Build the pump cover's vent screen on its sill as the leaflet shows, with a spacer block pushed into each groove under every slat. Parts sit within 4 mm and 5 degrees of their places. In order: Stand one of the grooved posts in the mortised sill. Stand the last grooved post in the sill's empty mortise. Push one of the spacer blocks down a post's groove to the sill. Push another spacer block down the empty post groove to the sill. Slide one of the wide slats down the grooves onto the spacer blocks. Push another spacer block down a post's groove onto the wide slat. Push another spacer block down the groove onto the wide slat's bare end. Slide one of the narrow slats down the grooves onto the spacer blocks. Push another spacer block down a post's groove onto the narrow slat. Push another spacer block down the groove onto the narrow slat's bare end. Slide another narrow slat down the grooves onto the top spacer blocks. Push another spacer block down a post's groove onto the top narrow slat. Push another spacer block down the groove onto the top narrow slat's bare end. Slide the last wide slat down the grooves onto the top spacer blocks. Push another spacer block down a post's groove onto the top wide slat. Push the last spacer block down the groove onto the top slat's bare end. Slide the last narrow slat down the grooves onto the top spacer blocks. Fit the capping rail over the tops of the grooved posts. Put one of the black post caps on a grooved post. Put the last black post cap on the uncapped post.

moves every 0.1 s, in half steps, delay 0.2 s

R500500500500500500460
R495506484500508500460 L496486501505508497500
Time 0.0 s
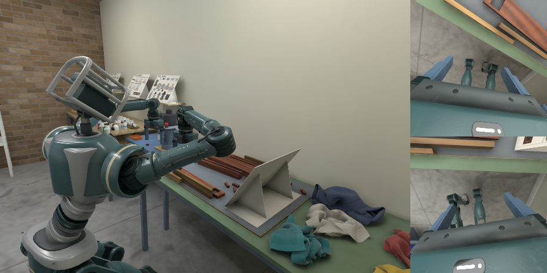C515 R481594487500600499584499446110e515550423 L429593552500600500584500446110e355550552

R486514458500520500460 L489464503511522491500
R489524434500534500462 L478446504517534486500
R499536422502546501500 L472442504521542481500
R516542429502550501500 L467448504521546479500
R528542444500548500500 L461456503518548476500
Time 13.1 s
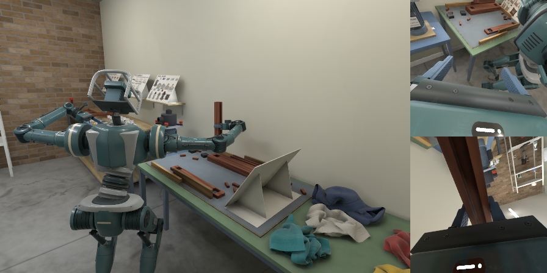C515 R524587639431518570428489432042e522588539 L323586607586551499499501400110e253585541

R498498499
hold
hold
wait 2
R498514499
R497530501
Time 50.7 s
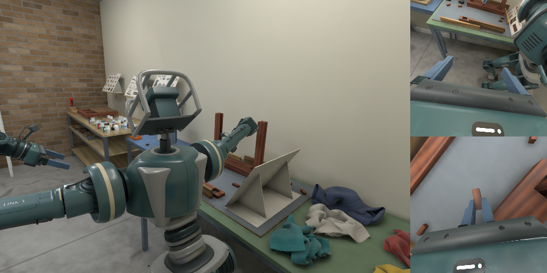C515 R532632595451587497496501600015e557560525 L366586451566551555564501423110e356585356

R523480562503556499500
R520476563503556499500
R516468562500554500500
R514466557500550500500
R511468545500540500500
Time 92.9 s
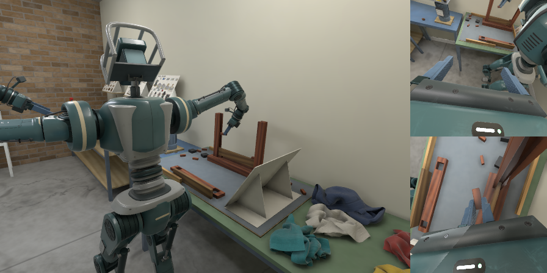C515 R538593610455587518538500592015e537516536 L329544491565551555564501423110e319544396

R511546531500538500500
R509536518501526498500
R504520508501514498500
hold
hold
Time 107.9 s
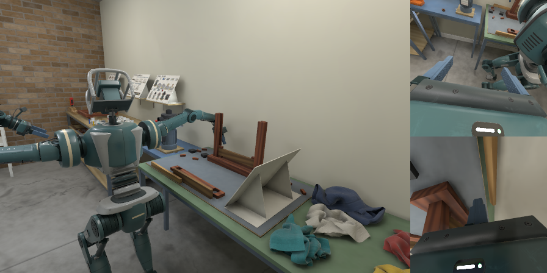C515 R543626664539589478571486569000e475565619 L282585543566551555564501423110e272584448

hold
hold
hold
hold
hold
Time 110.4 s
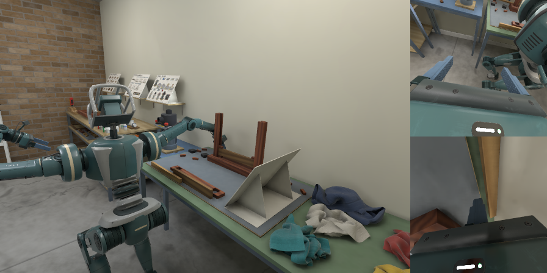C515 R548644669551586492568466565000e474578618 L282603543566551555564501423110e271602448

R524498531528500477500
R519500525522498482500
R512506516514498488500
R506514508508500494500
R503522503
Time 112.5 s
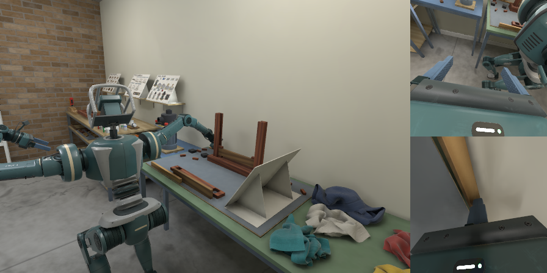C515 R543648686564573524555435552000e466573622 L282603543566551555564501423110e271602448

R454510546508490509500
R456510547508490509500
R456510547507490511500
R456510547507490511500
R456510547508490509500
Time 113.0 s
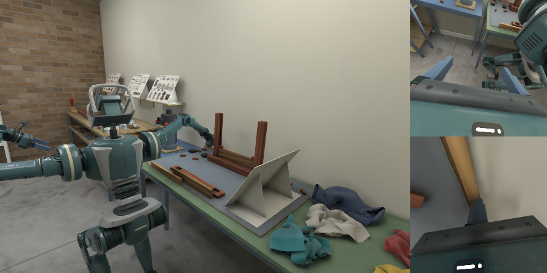C515 R531648698556575535555435552000e465573623 L282603543566551555564501423110e271602448

R459510546508490509500
R459510544506490508500
R460508542506492508500
R460508542506492508500e510520503
R463508539506492508500e512522502
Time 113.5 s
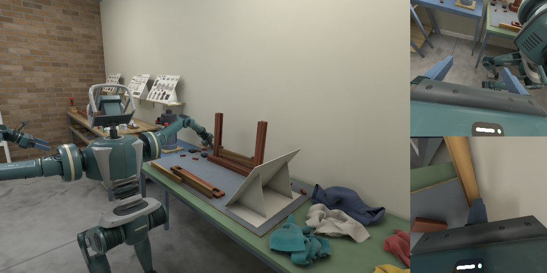C515 R520648710548576544555435552000e465575624 L282603543566551555564501423110e271602448

R469508532506492508500e507518504
R475508528504494508500
R480508523505496506500
R484508518503496505500
hold
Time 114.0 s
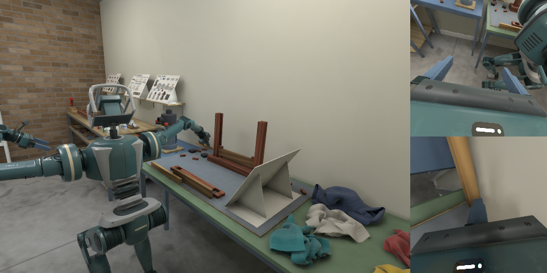C515 R512648719541576551555435552000e465579626 L282603543566551555564501423110e271602448

hold
hold
R495510496
R491506495
R489492496
R484474503500500500538
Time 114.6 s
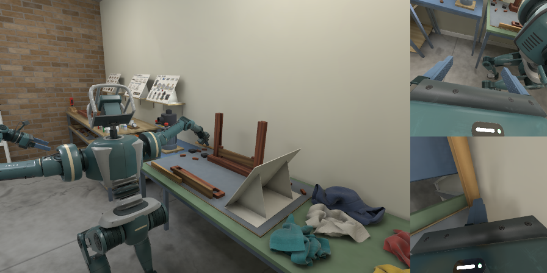C515 R510648721539575553555435552000e465580626 L282603543566551555564501423110e271602448

R476464516506500495500
R468472523509500490500
R463488530510500487500
R461500530513500485500
R473518521509500490500
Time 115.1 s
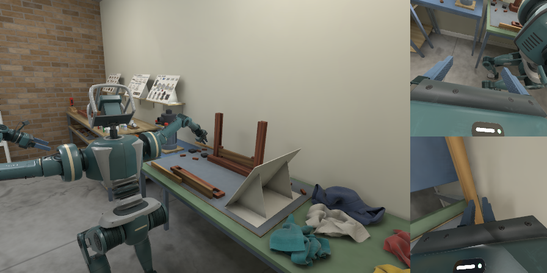C515 R505643723542572555553431550022e460574627 L282603543566551555564501423110e271602448

R486532510
R497536503503500499500
R500532500
R500518500
hold
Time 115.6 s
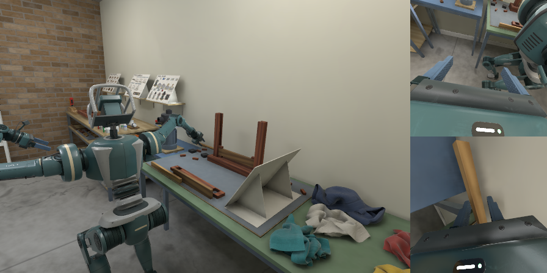C515 R499648728547565560547424545038e448577634 L282603543566552555564501423110e271602448

hold
hold
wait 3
R501500503
R503502503
R508510509
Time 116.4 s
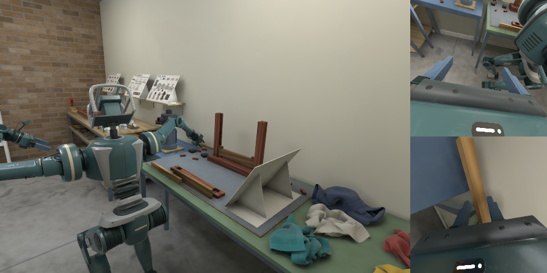C515 R499651728547565560547424545038e447578635 L282603543566551555564501423110e271602448

R511516512
R515518513
R515516513
R510510507
R504502501
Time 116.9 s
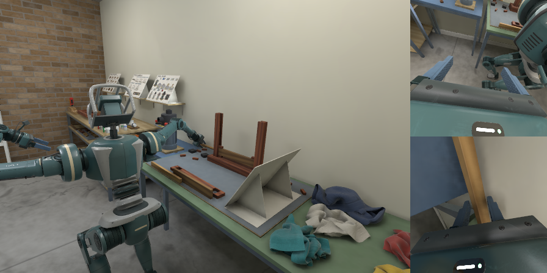C515 R501654731547565560547424545038e450583636 L282603543566551555564501423110e271602448

R499490502
R500482500
R500480500
R498484499
R499490502
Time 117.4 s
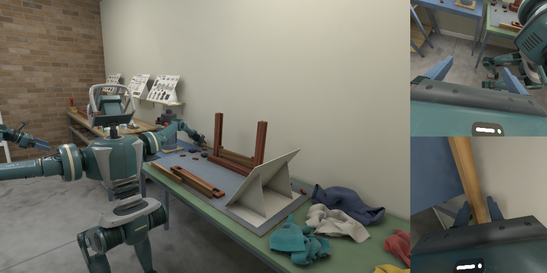C515 R502652731547565560547424545038e452585635 L282603543566551555564501423110e271602448

R500496500
hold
hold
hold
R500500500500500500462
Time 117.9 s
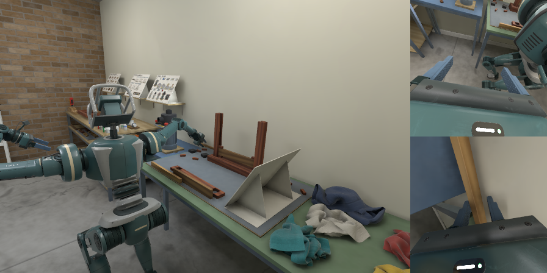C515 R502651731547565560547424545038e452583635 L282603543566551555564501423110e271602448

hold
hold
hold
hold
hold
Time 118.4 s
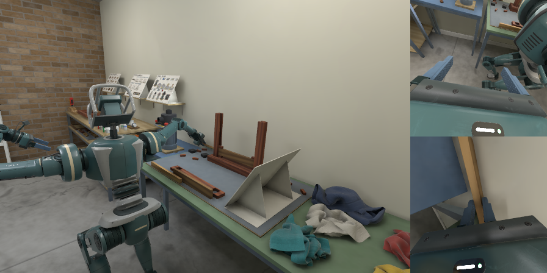C515 R502650732547565560547424545017e452583635 L282603543566551555564501423110e271602448

hold
hold
R490486493
R482468484
R484450478497498503500
R492448470494500506500
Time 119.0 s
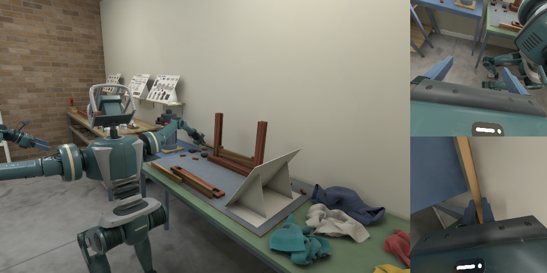C515 R501650731547565560547424545016e451581635 L282603543566552555564501423110e271602448

R509446459488500513500
R519442447481498519500
R524444443480498525500
R524448443480498525500
R521456452481498519500
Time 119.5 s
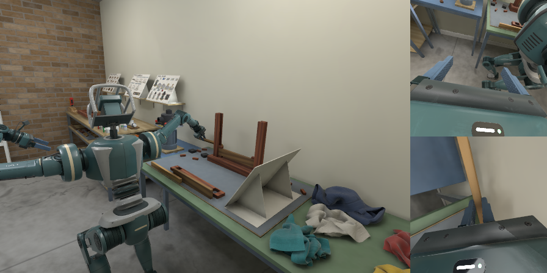C515 R502633719538576553556436552016e459568624 L282603543566551555564501423110e271602448

R517466466485498514500
R508482481
R502494494
hold
hold
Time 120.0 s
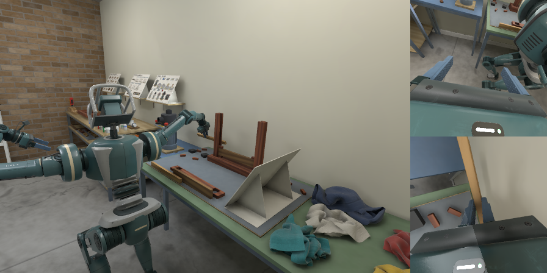C515 R506625710526586544563451560016e469567615 L282603543566551555564501423110e271602448

hold
hold
hold
R499498502
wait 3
R501498498 L500498500
R501492498e500494500 L500494500e500492500
R500482500e500486500 L500486500e500484500
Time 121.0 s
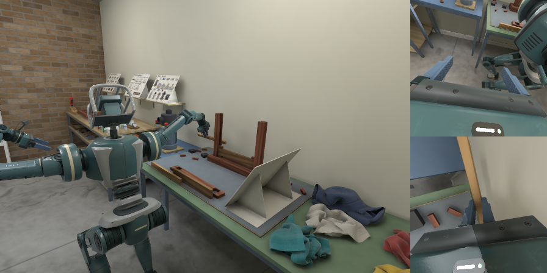C515 R506625710526586544563450560016e469567616 L282603543566551555564501423110e271602448

R500474500e500476500 L500476500e500476500
R500468500e500468500 L500470500e500468500
R500462500e499462502 L500462500e500464500
R500456500e499458502 L500456500e499460502
R500448500e498456499 L500450500e499458502
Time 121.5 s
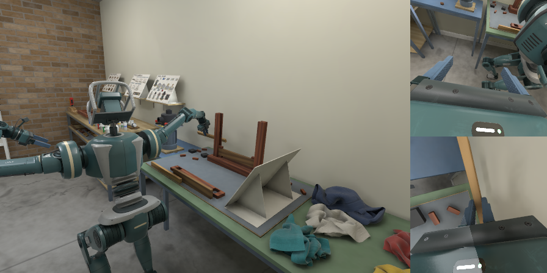C515 R506620710526586544563450560016e469562615 L282598543566551555564501423110e271597448

R500450500e498458499 L500452500e499458502
R500456500e500460500 L501458498e500460500
R500460500e500460500 L501462498e501460498
R500460500e500458500 L500462500e500460500
R500458500e500458500 L498458499e500458500
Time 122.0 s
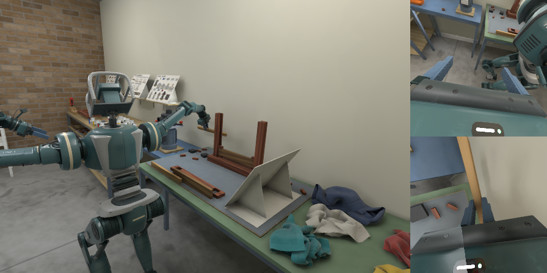C515 R506607710526586544563450560016e469551615 L282585543566551555564501423110e271586449

R501458498e500458500 L498458499e500458500
R501458498e498460499 L500460500e500460500
R500462500e499462502 L500466500e500464500
R500462500e499460502 L500462500e500462500
R500460500e499458502 L500460500e501458498
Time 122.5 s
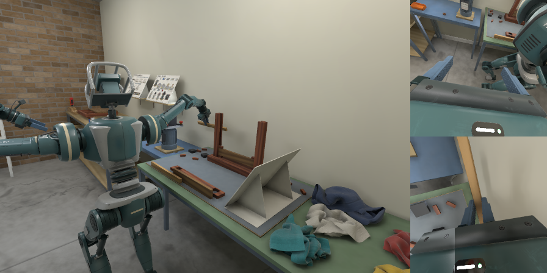C515 R506596710526586544563450560016e469540615 L282574543566551555564501423110e271575449

R500456500e500458500 L500456500e500458500
R500458500e500458500 L500460500e500458500
R500456500e500456500 L500458500e500458500
R501454498e498456499 L501454498e500456500
R500458500e498460499 L500460500e501460498
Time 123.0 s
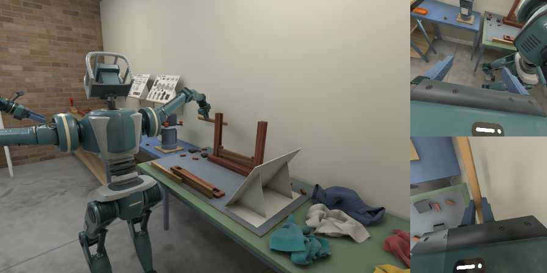C515 R506585710526586544563450560016e469529615 L282563543566551555564501423110e271564449

R500462500e500462500 L498464499e501462498
R498460499e500460500 L500462500e500460500
R498460499e500458500 L500460500e500460500
R501458498e500458500 L500460500e500458500
R500458500e499460502 L500460500e500460500
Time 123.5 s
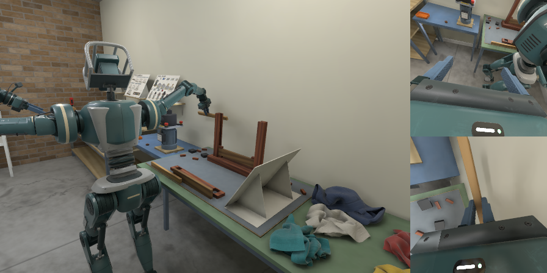C515 R507575710526586544563450560016e469518615 L282553543566551555564501423110e271553449

R500458500e497460501 L500458500e500460500
R500462500e499462502 L500464500e500462500
R501460498e500460500 L500462500e500462500
R500460500e500460500 L500462500e500462500
R500460500e500460500 L499460497e500460500
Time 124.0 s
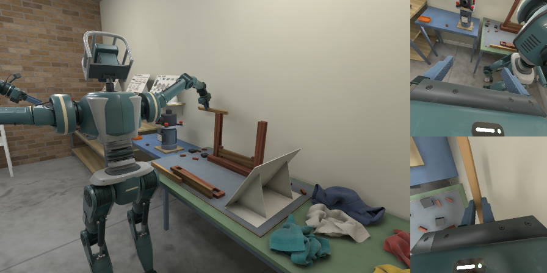C515 R506563710526586544563450560016e469507615 L282541543566551555564501423110e271542449

R500460500e500460500 L498460499e500460500
R500458500e500458500 L500460500e500460500
R500460500e500458500 L500462500e501458498
R500466500e499458502 L500466500e503458497
R499474497e500464500 L500474500e503464497
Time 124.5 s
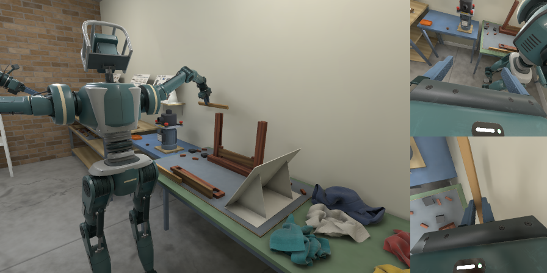C515 R507552710526586544563450560016e469496615 L282530543566551555564501423110e271531449

R499480497e500476500 L500482500e501476498
R500488500e500490500 L500488500
R500494500
L500498500
hold
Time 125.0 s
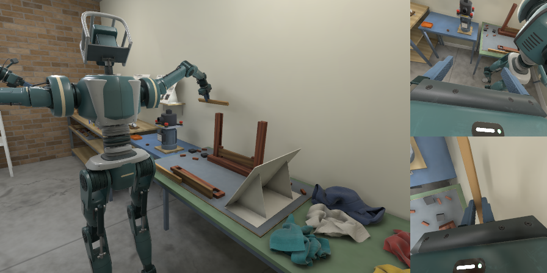C515 R507546710526586544563450560016e469488616 L282524543566551555564501423110e272523448

hold
B498500500
B490502500
B479504500
B467506500
B457508500
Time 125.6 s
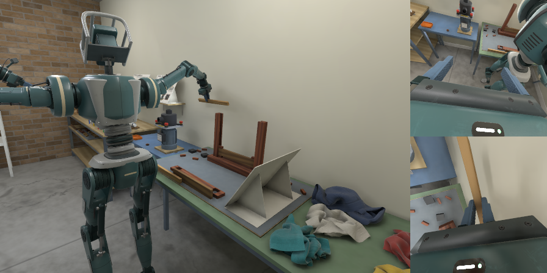C515 R507546709526586544563450560016e470488614 L282524543566551555564500423110e272523447

B448510500
B442511499
B438512499
B436512500
B436512500
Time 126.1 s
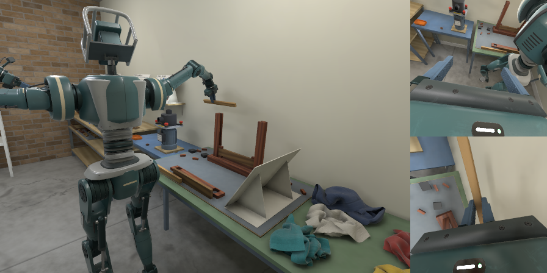C515 R520546688526586544563450560016e483488593 L296524521566551555564501423110e285523426

B440511500
B445510500
B452509500
B461507500
B471505500
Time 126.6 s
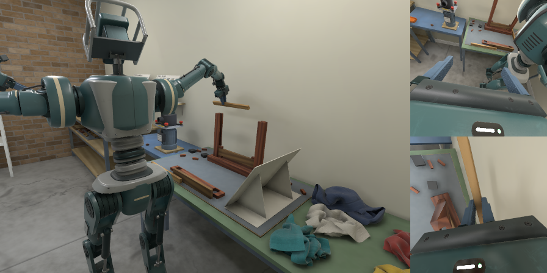C515 R539546659526586544563450560016e501488564 L314524492566551555564501423110e303523397

B482503500
hold
hold
R498500499497500501500 B500500500
R511494478491500508500
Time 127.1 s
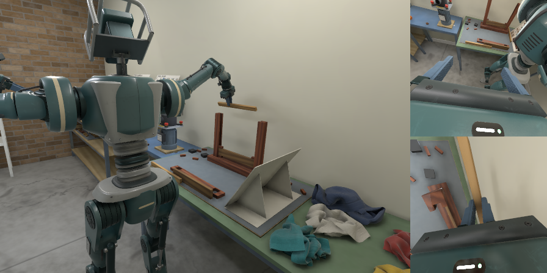C515 R546546647526586544563450560016e508488552 L322524480566551555564501423110e311523385

R525488453486500517500
R531484441481498521500
R530486438478498523500
R523488446481500519500
R516490461487500515500
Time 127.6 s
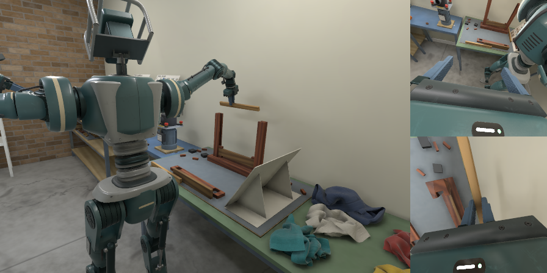C515 R550544639516592536568463564016e512490550 L321524480566551555564501423110e311523385

R508494480491500508500
hold
hold
hold
hold
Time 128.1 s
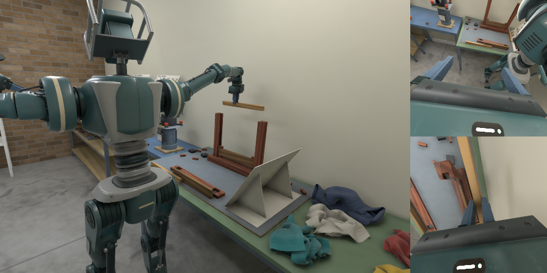C515 R554542630505597526571478567016e514495551 L321524480566551555564501423110e311523385

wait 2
R495502484504500495500
R488508465507500490500
R486510450509500486500
R483514440509500484500
R478520435510498480500
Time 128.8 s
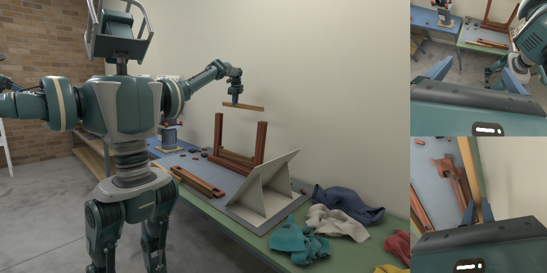C515 R553543627509595529570474566016e516488543 L321524481566552555564501423110e311523385

R478530443509498484500
R484540464505500491500
R493542483
R497534495
R497520503
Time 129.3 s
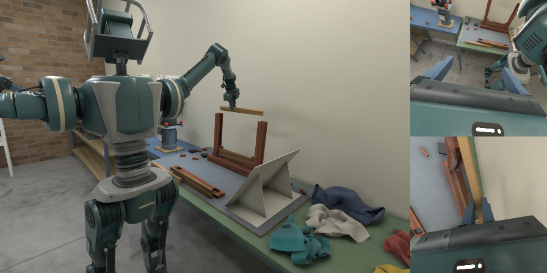C515 R549550613522590537565458563016e514474527 L321524480566551555564501423110e311523385

R492506506
R494502506504500501500
R497504501505500504500
R497506495502500507500
R495502490495500509500
